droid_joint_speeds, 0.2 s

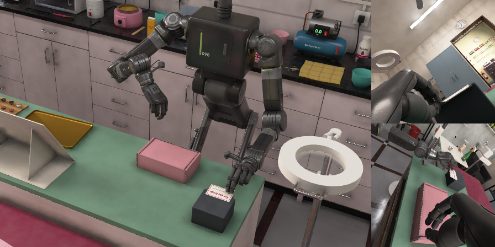R joints 50 32 -39 109 70 -86 -14, 439 -82 966, 0 0 -100, 36 93 0, 3, tips 15 38 124, 24 55 125, 6 56 125, -10 40 66, -22 39 59. L joints 16 18 -3 79 18 7 0, 637 318 884, 89 1 -47, -47 0 -89, 0, tips 15 -41 124, 24 -53 125, 6 -53 124, -10 -40 64, -21 -39 57. Torso joints 307. Camera 1910 685 2005, -77 -34 -54, -43 90 5

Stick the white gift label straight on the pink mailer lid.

[0.00, 0.00, 0.00, 0.00, 0.00, 0.00, 0.00, 0.97, 0.000, 0.000, 0.000, 0.000, 0.000, 0.000, 0.000, 0.000, 0.000, 0.000, 0.000, 0.000, 0.000, 0.000, 0.000, 0.00, 0.00, 0.00, 0.00, 0.00, 0.00, 0.00, 1.00, 0.000, 0.000, 0.000, 0.000, 0.000, 0.000, 0.000, 0.000, 0.000, 0.000, 0.000, -0.012, 0.000, -0.005, -0.010, 0.000]
